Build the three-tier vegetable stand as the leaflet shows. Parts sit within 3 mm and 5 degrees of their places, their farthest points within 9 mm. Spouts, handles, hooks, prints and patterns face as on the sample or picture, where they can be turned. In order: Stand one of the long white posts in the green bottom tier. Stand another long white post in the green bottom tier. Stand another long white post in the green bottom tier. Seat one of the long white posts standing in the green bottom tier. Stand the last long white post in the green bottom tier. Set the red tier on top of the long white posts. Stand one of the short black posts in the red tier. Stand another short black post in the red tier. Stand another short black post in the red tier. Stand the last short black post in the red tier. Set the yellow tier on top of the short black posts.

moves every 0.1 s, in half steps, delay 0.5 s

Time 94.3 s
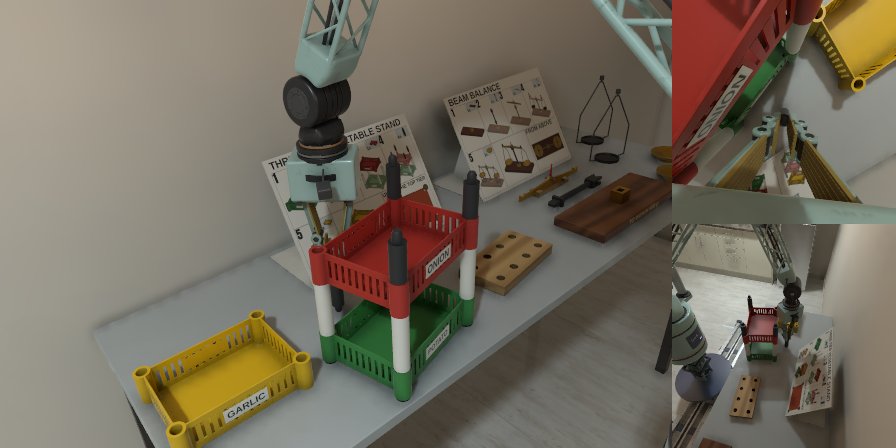C529 R486642467500600500401500515014e531458422

R494392464
R495394455
R494396448
R493400441
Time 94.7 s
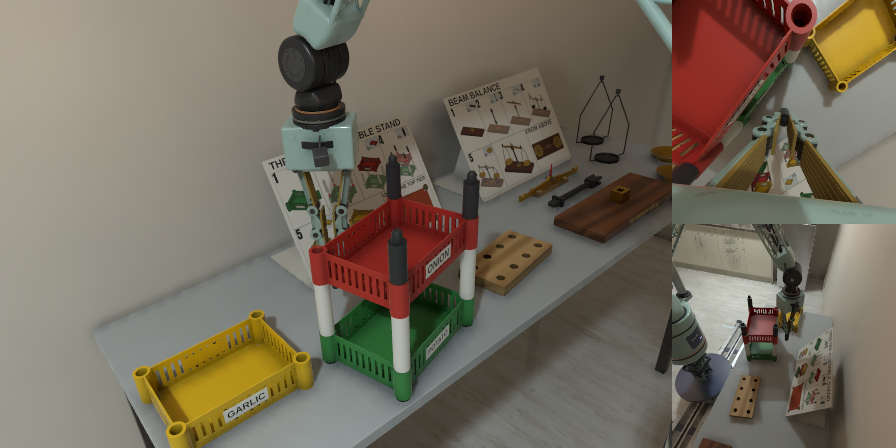C529 R486624465499600501401499515014e538449414

R492406432
R489416426
R490434421
R490458424
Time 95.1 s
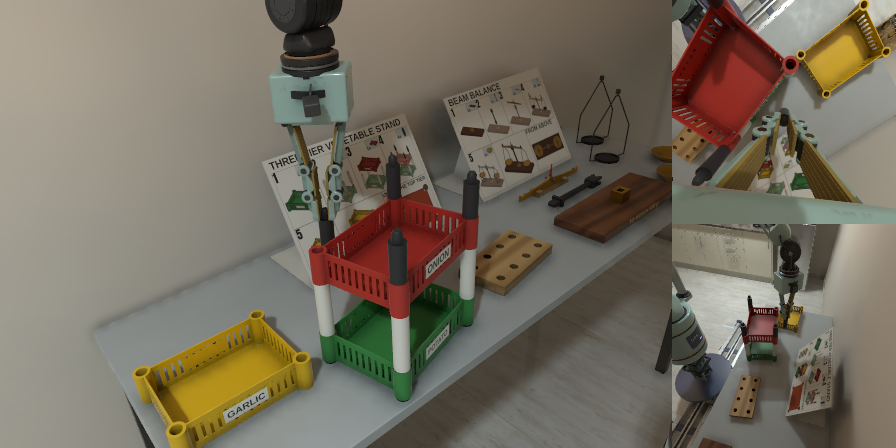C529 R485601457499600502401499515014e548437400

R493492444
R496514467
R497520487
hold
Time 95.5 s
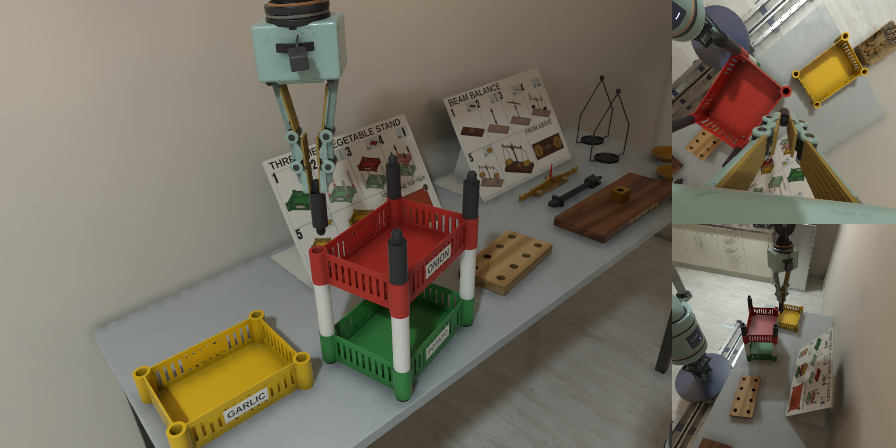C529 R483582443499600502401499515014e557428385

hold
hold
R500510500
R500518497
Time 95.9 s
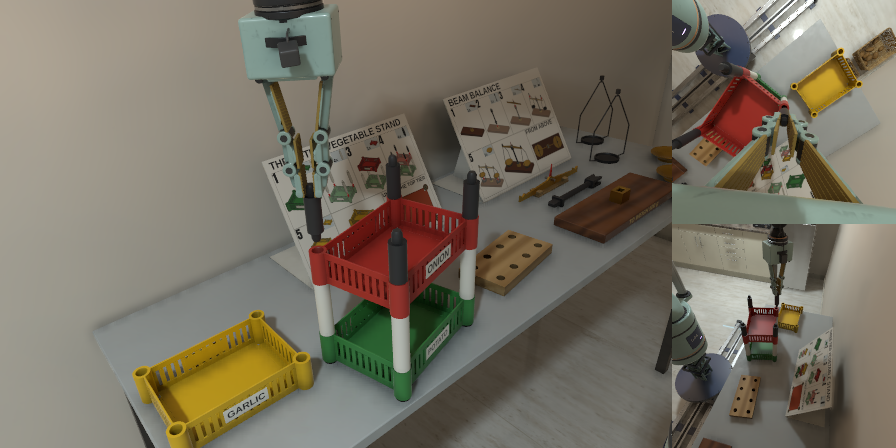C529 R482581433500600501401500515014e560425378

R500522497
R500520497
R500518500
R498518501
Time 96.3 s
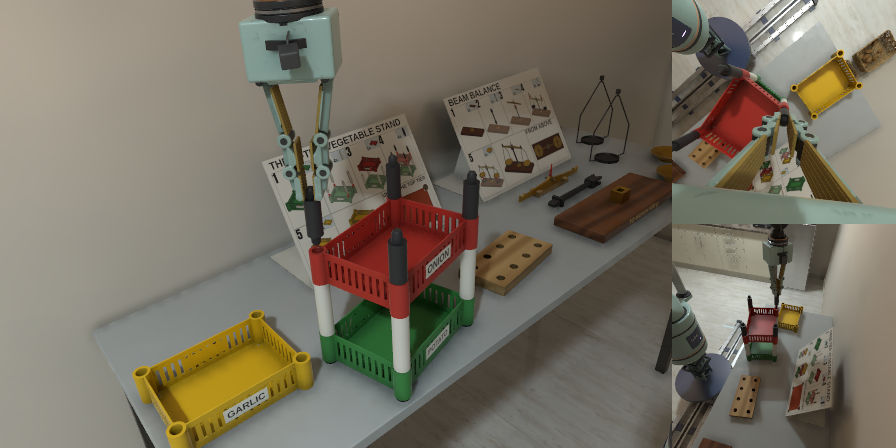C529 R481581433500600500401500515014e559426379

R500518500
R500524500
R500528500
R500528500
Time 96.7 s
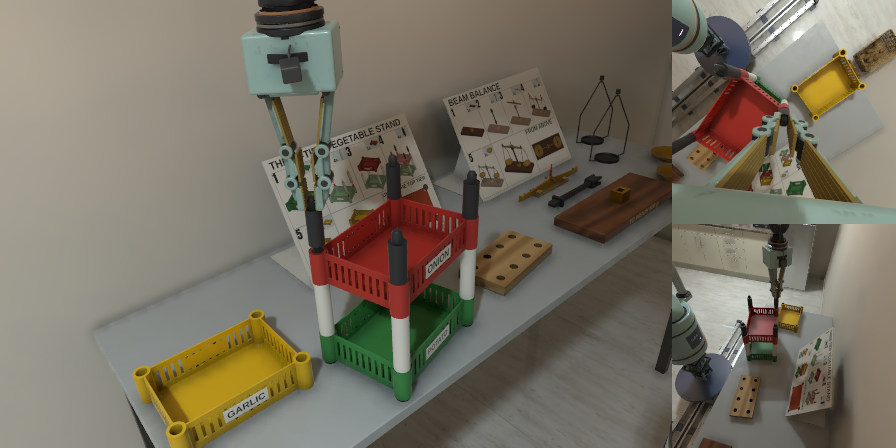C529 R482586432500600500401500515014e557426380

R500530500
R500530500
R500524500
R500514500
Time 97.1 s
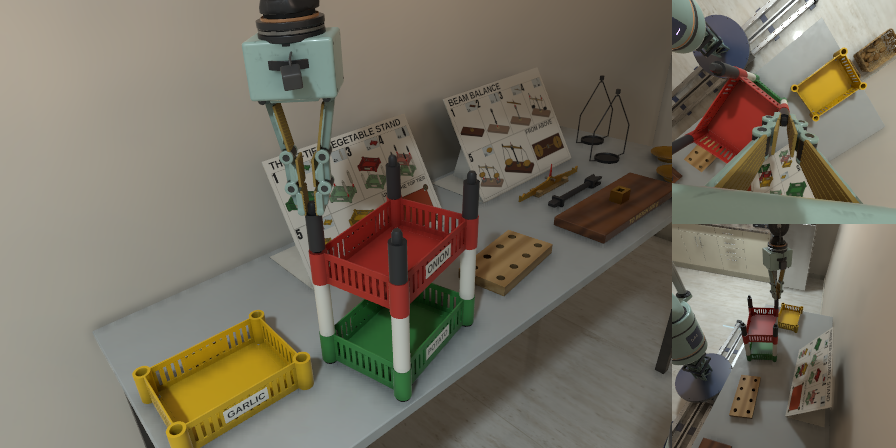C529 R482588432500600500401500515014e556427380

R500504500
R500496500
hold
R500494500
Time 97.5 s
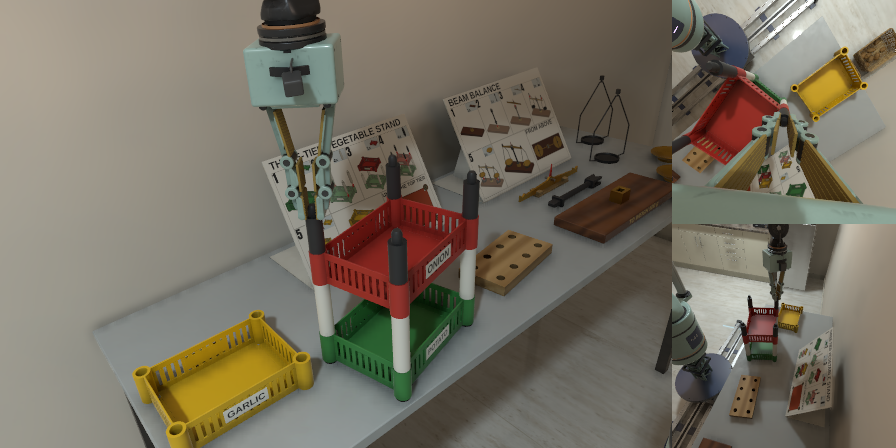C529 R481589432500600501401500515015e555428381

hold
hold
hold
R500498500500500500540
R500498500500500500540
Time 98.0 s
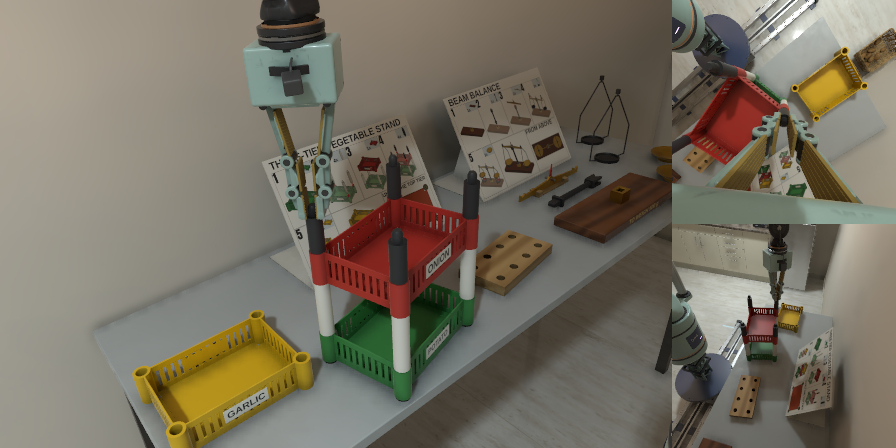C529 R481589432500600500401500515014e555428381

R500498500500500500540
R500500500500500500540
R500502500500500500540
R500502500500500500540
R502500499500500500540
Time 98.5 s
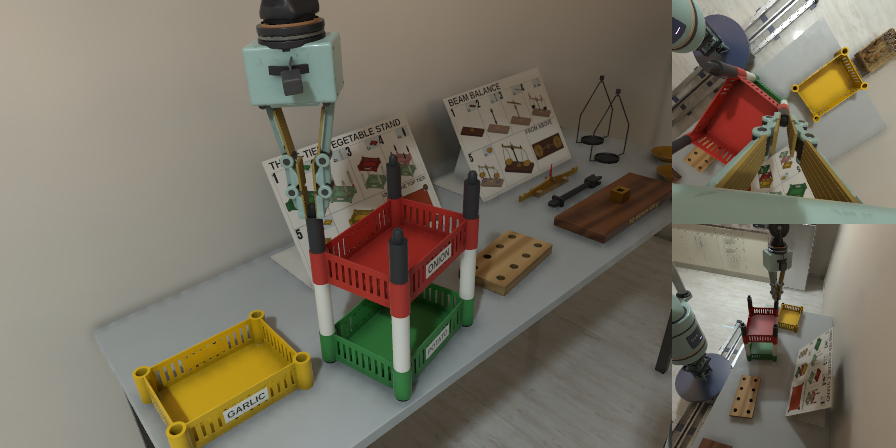C529 R482589433500600500401500515014e555428381

R500500500500500500540
R500500500500500500540
R500500500500500500540
R500500500500500500540
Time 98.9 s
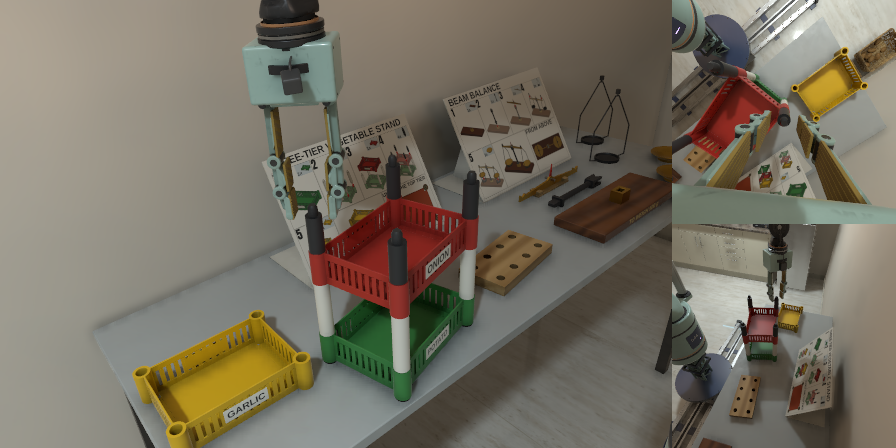C529 R481589433500600500401500515061e555428381

R500500500500500500540
R500500500500500500529
hold
hold
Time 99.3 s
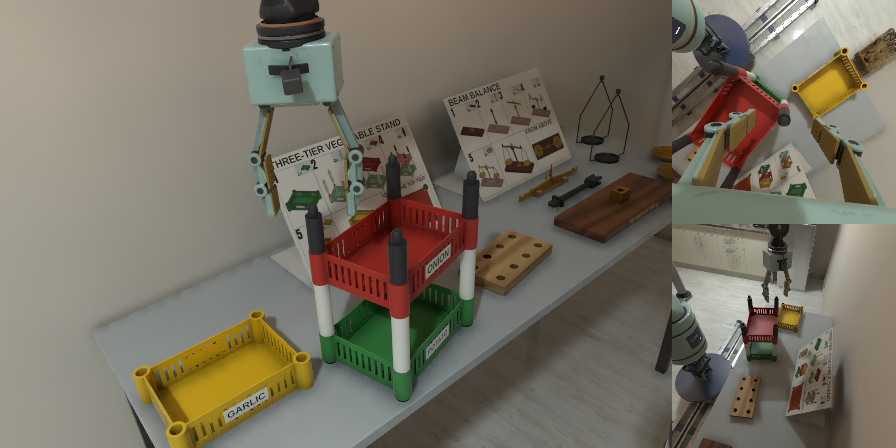C529 R481589433500600500401500515118e556427381

hold
hold
hold
R499492498
